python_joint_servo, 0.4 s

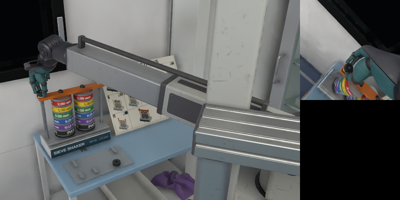R joints -76 97 323 -11 -61 18, 288 881 272, 0 1 -100, 50 86 1, 26, tips 9 25 122, 25 65 122, 6 68 123, -8 29 65, -17 31 57. Torso joints 679. Base. Camera -677 154 814, 86 26 -45, 30 -96 2
arm.servo_j([-1.322, 1.688, 0.323, -0.188, -1.061, 0.321])
arm.gripper.move(0.026)
arm.move_thumb(0.009, 0.025, 0.122)
arm.move_index(0.025, 0.065, 0.122)
arm.move_middle(0.006, 0.068, 0.123)
arm.move_ring(-0.008, 0.029, 0.065)
arm.move_little(-0.017, 0.031, 0.057)
torso.move(0.679)
base.move(0.000, 0.000, 0.000)

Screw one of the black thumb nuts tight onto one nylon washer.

arm.servo_j([-1.320, 1.735, 0.314, -0.184, -1.107, 0.312])
arm.gripper.move(0.042)
arm.move_thumb(0.013, 0.017, 0.122)
arm.move_index(0.024, 0.076, 0.123)
arm.move_middle(0.006, 0.077, 0.123)
arm.move_ring(-0.008, 0.029, 0.068)
arm.move_little(-0.018, 0.032, 0.061)
